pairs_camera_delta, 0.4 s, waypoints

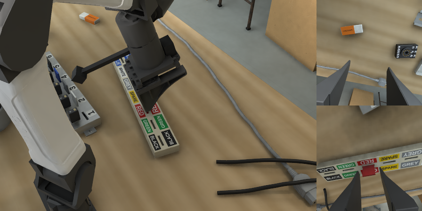R -29 -11 749, 28 62 74, -34 -65 68, 41. L -196 -379 1036, 6 72 69, -56 -55 62, 75. Camera 565, -4 -71 -70

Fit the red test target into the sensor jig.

R: position x=+0 y=+1 z=+1 rotation rx=+0.3 ry=-0.3 rz=+0.3 grip=-27
